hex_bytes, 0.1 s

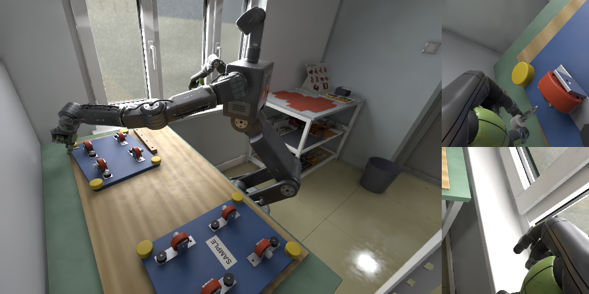R -132 391 1324, 0 100 0, -100 0 3, 35, tips 15 12 124, 15 81 125, 6 44 74, -10 40 66, -21 39 60. L -610 504 718, -20 96 -19, 71 0 -71, 4, tips 15 -34 124, 16 -59 125, 7 -45 63, -10 -43 56, -22 -42 51. Base. Camera 565, 4 52 85, 100 -8 0

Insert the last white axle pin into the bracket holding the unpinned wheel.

800800800800800800A268008008008008008008008008008008008008008008008288088017F58057E5FFF800800800800800800800800800800800800800800800800800800
